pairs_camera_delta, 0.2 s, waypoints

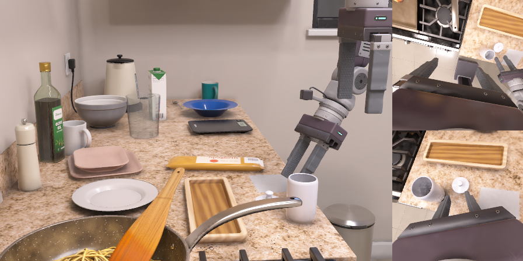R 228 104 1107, -51 86 -5, -46 -23 86, 42. L 267 -53 788, 0 97 25, -7 -25 97, 110. Camera 447, 0 -97 -25

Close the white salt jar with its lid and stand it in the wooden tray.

R: position x=-16 y=-3 z=-4 rotation rx=+0.0 ry=+0.5 rz=+0.1 | L: position x=+0 y=+0 z=+0 rotation rx=+0.0 ry=+0.0 rz=+0.0
